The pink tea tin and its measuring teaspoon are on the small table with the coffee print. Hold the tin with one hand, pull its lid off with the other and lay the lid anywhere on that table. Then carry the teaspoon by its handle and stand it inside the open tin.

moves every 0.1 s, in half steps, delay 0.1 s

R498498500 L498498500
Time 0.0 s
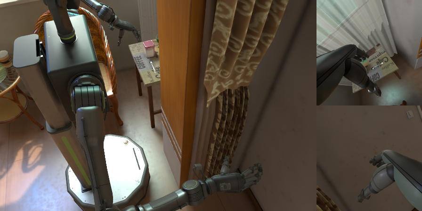C549 R581745381557527577581464453114t518487647i525624648m505625649r485625645l467623622e452733322 L447756610500600500405500469114t518513647i525376648m505376649r485375645l467377622e352665636

hold
Li501500500r500513501l500503501
Li502500500m501500500r500549492l502526508
Li503500500m502500500r502570465l507563495
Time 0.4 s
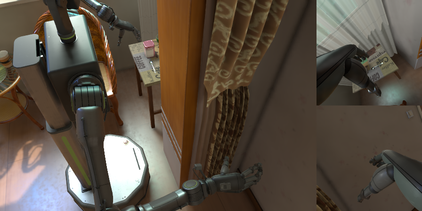C549 R581745381557527577581464453114t518487647i525624648m505625649r485625645l467623622e452733322 L447756610500600500405500469114t518513647i526376649m505376649r485383645l467380624e352665636

Lm503500500r503560437l509572462
Lm502500500r503528444l505546445
Ll502514455
Ll500498483
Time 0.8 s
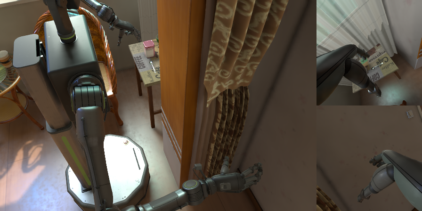C549 R581745381557527577581464453114t518487647i525624648m505625649r485625645l467623622e452733322 L447756610500600500405500469114t518513647i528376648m508376649r488452583l474455583e352665636

Li500501500r500500498l501499493
R494508501500498502500t500503501i500496501m500496500r500496500l500497501 L501502510502500498500t500497501i500506501m500504500l501500497
R485526509500496504500t500505501i500495501m500495500r500495500l500497502 L507508529504498498500t500495501i500507501m500505500
R470550517499494510500i500495500m500495500r500495500 L517520554508498497500m500505500
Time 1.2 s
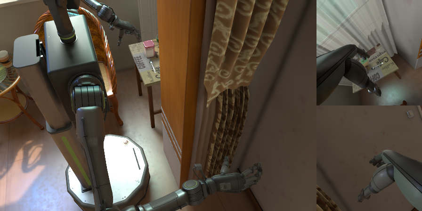C549 R581746382557528577581465453114t518489647i525622649m505623649r485623645l467621623e452733322 L447757610500600501405500469114t518512647i528380649m508378649r488452579l475453571e352665636

R457572526499492514500t500505500i500496500m500495500r500496500 L526530581513496495500t500495500m500505500
R446588533498488518500t500511502i500495501r500497500l500497502 L532542598515496495500t500494501i500502500m500503500r500500499l500500499
R440594538500486520500t500501500i500499500m500499500r500499500l500501500 L536552604514496497500t500482502i500508501m500508500r500500497l500500497
R436598540500484520500t500499500m500499500r500499500l500498501 L540560604514496499500t499500500i500499500m500501500r500500499l501500500
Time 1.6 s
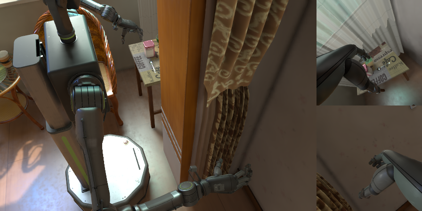C549 R574758386551532580586471457100t518498649i525615650m505617649r485618645l466619625e447739325 L452762624502600507406504467103t518504648i528385650m508383649r488452578l475454571e348679635

R430598541500484518500t500496499 L544564603514496501500t500504499m500499500r500500501l500500501
R425596543500484516500 L546566603514496503500
R423594545500482516500 L548566603514498503500i500499499
R421592544502482516500 L550566603514498505500
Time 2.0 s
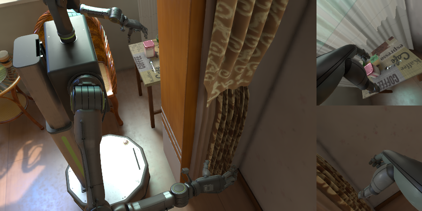C549 R562774393540537584591480465104t518495648i525616649m505617649r485617645l466618625e439747331 L459772641500599514406505466103t518505648i528383650m508384649r488452579l474454571e348705630

R419590546502482516500 L552566604516498506500
R417588548503482514500 L554566600515500508500
R415588548503482514500 L553568592513500509500
R413584550503482514500 L549562575511500509500
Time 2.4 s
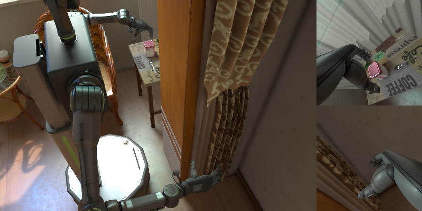C549 R549789402529538588596489474104t518495648i525616649m505616649r485617645l466618625e431754338 L467783658496598520406503466104t518505648i528384649m508383649r488452579l474454571e359725626

R413582548505482513500 L539550556507500507500
R419572544505484511500 L527532535506502505500
R432558537503486508500 L512516517
R451540525501490506500 L503504506
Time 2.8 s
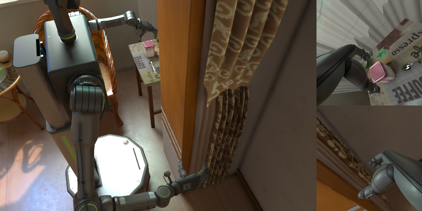C549 R535802410518537591598496482104t518495648i525616649m505616649r485617645l466618625e422760346 L474792667492597523406500466104t518505648i528384649m508383649r488452579l474454571e371736623

R473522513
hold
hold
hold
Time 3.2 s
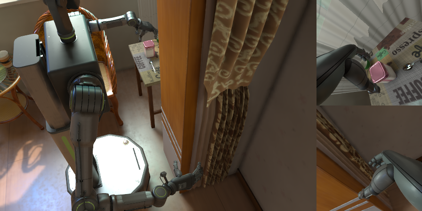C549 R530806413514537592599498485104t518495648i525616649m505616649r485617645l466618625e419762350 L474792668492597524406500467104t518505648i528384649m508383649r488452579l474454571e372737623

hold
hold
hold
R498498498 L498494498
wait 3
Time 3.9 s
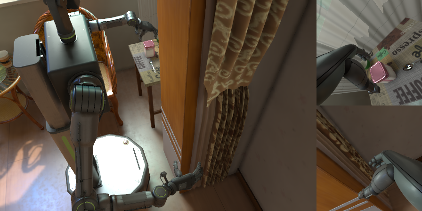C549 R530806413514538592599498486104t518495648i525616649m505616649r485617645l466618625e419762349 L474792668492597524406501467104t518505648i528384649m508383649r488452579l474454571e372737623

hold
L500514504t500499500i500501500
L501532510500502502500t500491501i500506501m500504500r500500499l501500499
L503552514500504502500t500499500i500502500m500501500r500499500l501500500
L504558517t500495501i500504501m500503500r500500499
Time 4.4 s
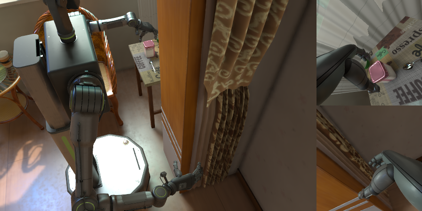C549 R530806413514538592599498486104t518495648i525616649m505616649r485617645l466618625e419762349 L474795669491597524406500467097t518501649i528387649m508385649r488452578l475454571e373738622

L503556514502504500500t500502499i500499500m500501500r500500501
L501548510502504500500m500501500
L500532504
hold
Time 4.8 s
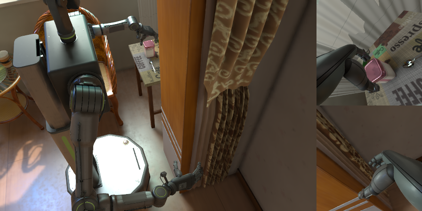C549 R530806413514538592599498486104t518495648i525616649m505616649r485617645l466618625e419762349 L474804672491597525405499469097t518501648i528387650m507386649r488452579l475454571e376743619

hold
Lt500497500m500502500
Lt500493500i500504500m500505500
Lm500505500
Lt500494500m500505500
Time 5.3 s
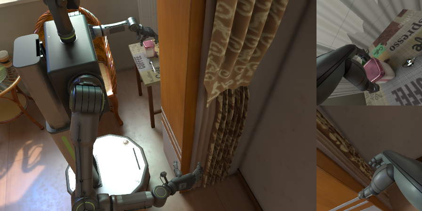C549 R530806413514538592599498486104t518495648i525616649m505616649r485617645l466618625e419762349 L474806672491596525405499470093t518499648i528387650m507388649r488452579l475454571e377744618

Lt500494500i500504500m500505500
Lt500494500m500505500
Lt500495500i500504500m500505500
Lt499500500i500504500m501500500
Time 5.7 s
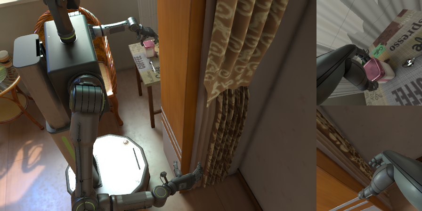C549 R530806413514538592599498486104t518495648i525616649m505616649r485617645l466618625e419762349 L474806672491596525405499470081t518492648i528393649m507394649r488452579l475454571e377744618

Li500504500m500499500
Lt500498501i500499500m500501500
Lt501481499i500506500m499509499r500500498l500500498
Lt503464496i499514500m499517498r500500496l500500497
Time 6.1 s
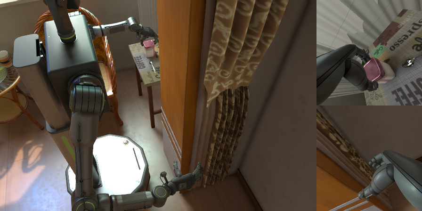C549 R530806413514538592599498486104t518495648i525616649m505616649r485617645l466618625e419762349 L474806672491596525405499470080t518493648i528395649m508394649r488452579l475454571e377744618

Lt503454491i498522499m499522496l501500497
Lt503457491m500523496r500500496l501499497
Lt503456490i499523498m500524495r500500497l501499497
Li499523498r500500497l501499497
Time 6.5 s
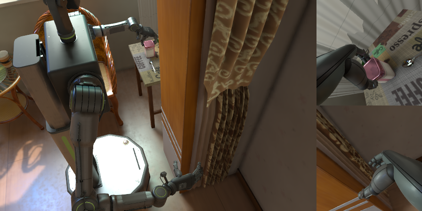C549 R530806413514538592599498486104t518495648i525616649m505616649r485617645l466618625e419762349 L474806672491596525405499470075t518488648i528395649m507396649r488452575l475453568e377744618

Lr500500497l500500497
hold
Lr500499497l500500497
L498486498
L498466498r500499497l500499498
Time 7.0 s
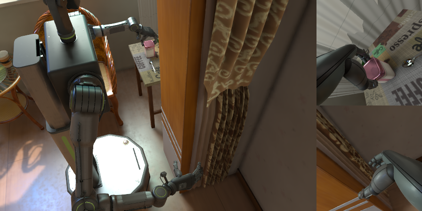C549 R530806413514538592599498486104t518495648i525616649m505616649r485617645l466618625e419762349 L474805672491596525405499470075t518488648i528396649m508396649r489452571l475453563e377744618

L491446487496506502500
L477436466489518507500r499499498l500499499
L466438442481528510500
L455446425477534514500
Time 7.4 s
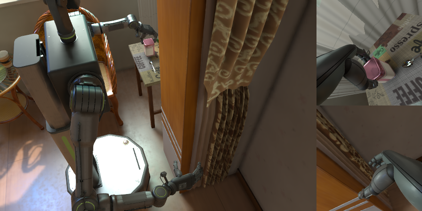C549 R530806413514538592599498486104t518495648i525616649m505616649r485617645l466618625e419762349 L473799670491597523404498472075t518488648i528396649m508396649r488451568l474452561e374740621

L454452417475538514500r500498499l500499499
L450456413475540514500
L451462409473540513500
L451472405473540513500
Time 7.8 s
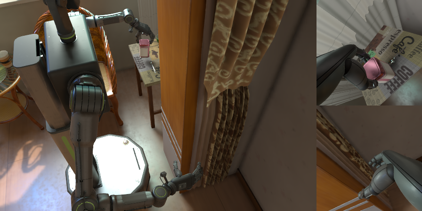C549 R530806413514538592599498486104t518495648i525616649m505616649r485617645l466618625e419762349 L466791657488598514401489493075t518488648i528396649m508396649r488449567l474450560e367730626

L454484401471540511500
L456498397471540509500
L458510395471540505500
L463524392470540501500
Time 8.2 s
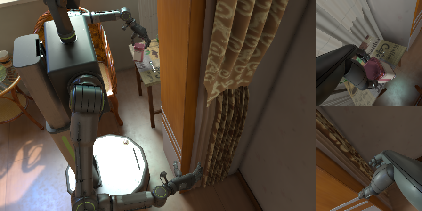C549 R530806413514538592599498486104t518495648i525616649m505616649r485617645l466618625e419762349 L458788642483598503403483517075t518488648i528396649m508396649r488449567l474450560e362724628

L465536388470540499500
L471548385468540495500
R494508503502498502500 L480558381469536491500
R485524511502496504500 L486566382469534487500
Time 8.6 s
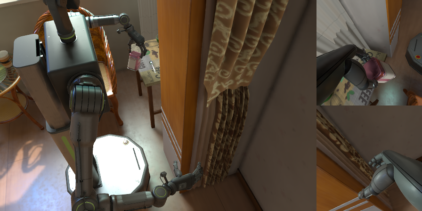C549 R530806413514538592599498486104t518495648i525616649m505616649r485617645l466618625e419762349 L453794624482598491410487541075t518488648i528396649m508396649r488449567l474450560e359731623

R472546521501492506500 L494572381472530483500
R458568534503488508500 L502574384474528481500
R445582547503484510500 L510576384478524478500
R436590556505482511500 L515578389480522476500
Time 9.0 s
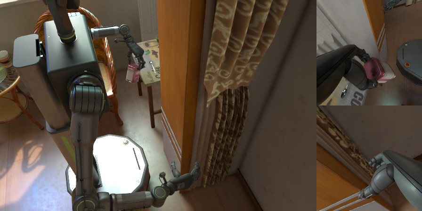C549 R526812416510537592599501489104t518495648i525616649m505616649r485617645l466618625e418765353 L451805604488597479418502558075t518489648i528396649m508396649r488449567l474450560e360746611

R430590561505482511500 L521580390482518476500
R427588565505482511500 L525582392484516474500
R427586571505482511500 L529582392486514475500
R426582575507482511500 L531580393490512475500
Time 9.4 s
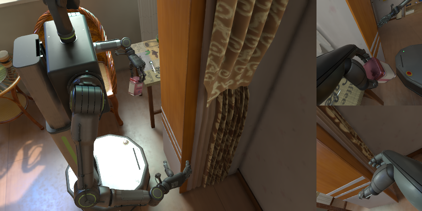C549 R515827426499534594600507499104t518495648i525616649m505616649r485617645l466618625e416771365 L455819585498595469427519566075t518489648i528396649m508396649r488449567l474450560e363761595

R426578577507482511500 L533578391492512475500
R426576579507482511500 L535576389494510475500
R429574583505482509500 L535572387494510477500
R435572590505482507500 L535570387496508478500
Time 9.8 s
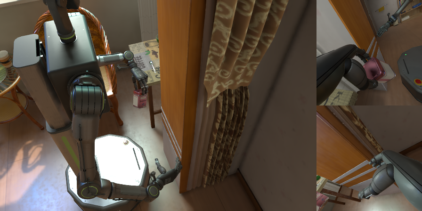C549 R503840438488530595599513509104t518495648i525616649m505616649r485617645l466618625e416775377 L461832568509593464436533569075t518489648i528396649m508396649r488449567l474450560e368772578

R444568599505480507500 L536566385496508480500
R453564608504480504500 L536562383498508480500
R462556615504480502500 L536558379498510480500
R470548622502480500500 L534554377498510480500
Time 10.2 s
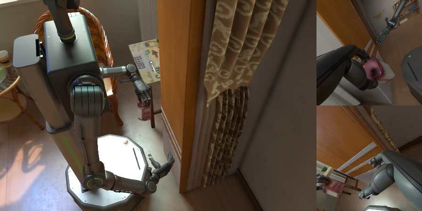C549 R493852454477525594597516519104t518495648i525616649m505616649r485617645l466618625e420779390 L467844549518590461444542571075t518489648i528396649m508396649r488449567l474450560e375778561

R476540622502480500500 L533548375498510482500
R480532619502480498500 L531544372500510482500
R484524605502482498500 L531538372500510482500
R488516583500486498500 L528532376500510484500
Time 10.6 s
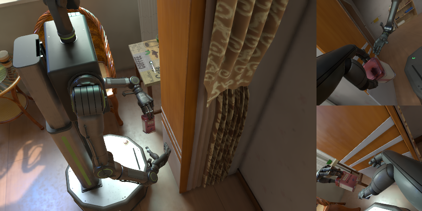C549 R488859474467523591594516530104t518495648i525616649m505616649r485617645l466618625e429782404 L473853528525588459453548574075t518489648i528396649m508396649r488449567l474450560e382782545

R492508556500490498500 L525524390499508486500
L519516413501506490500
R499500512 L512508441501504492500
hold
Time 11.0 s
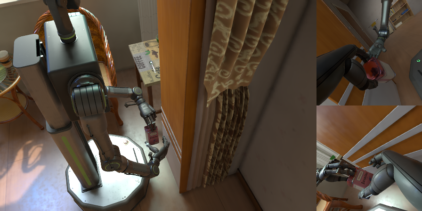C549 R486861485461523589592514536104t518495648i525616649m505616649r485617645l466618625e435782411 L478858510531585458461552576075t518489648i528396649m508396649r488449567l474450560e388782533

hold
hold
hold
hold
hold
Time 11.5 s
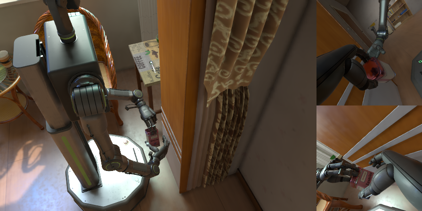C549 R486861486461523589592514537104t518495648i525616649m505616649r485617645l466618625e435782411 L479858506532585458462552577075t518489648i528396649m508396649r488449567l474450560e389782530

L500500500
hold
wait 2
R495506510t500501500i500498500m500498500r500498500l500501500
R492516519t500504500i500495500m500495500r500495500l500498501 Lt502456490m500523496
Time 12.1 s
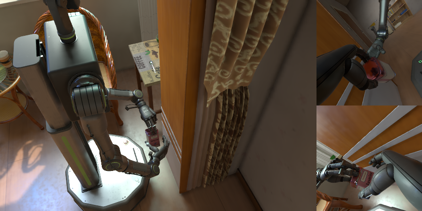C549 R486861486461523589592514537104t518495648i525616649m505616649r485617645l466618625e435782411 L479859506532585458462552577075t518489648i528396649m508396649r488449567l474450560e390782530

R489524531t500504500
R488526535t500501500i500499500m500499500l500496502
R486526537t500510501i500495501m500497500
R482524534498500498500t500501500i500499500m500499500
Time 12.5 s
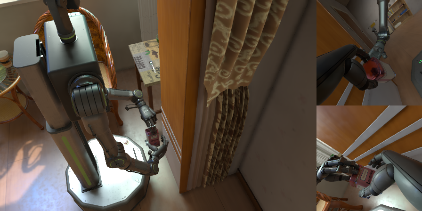C549 R484865490461523589592514537096t518498648i525612649m505612649r485613645l467614627e440782415 L479859506532585458462552577075t518489648i529396649m508396649r488449567l474450560e390782530

R483522532t500505500i500497500m500498500
R483516526t500496499i500502499m500501500
R488510517
R493504507498500500500i500502500
